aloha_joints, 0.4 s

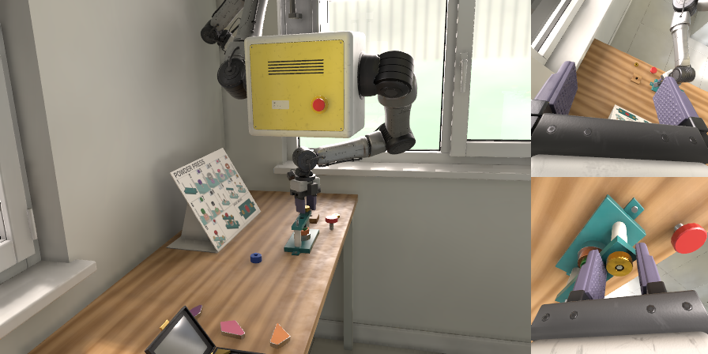R joints 56 0 -116 114 -132 84 64, 184 72 101, 0 0 -100, 87 -50 0, 38. L joints 150 -5 125 113 -111 -100 37, 419 360 615, 33 -75 -57, -91 -40 0, 94. Torso joints 534. Base. Camera -1312 -434 620, 89 39 -25, 39 -92 -4
[2.620, -0.085, 2.186, 1.968, -1.945, -1.749, 0.644, 1.00, 0.980, 0.002, -2.026, 1.981, -2.295, 1.461, 1.116, 0.40, 0.534, 0.000, 0.000, 0.000]

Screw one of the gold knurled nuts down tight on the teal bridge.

[2.620, -0.085, 2.186, 1.968, -1.946, -1.749, 0.643, 1.00, 1.168, -0.108, -2.190, 1.981, -2.192, 1.266, 0.320, 0.40, 0.535, 0.000, 0.000, 0.000]
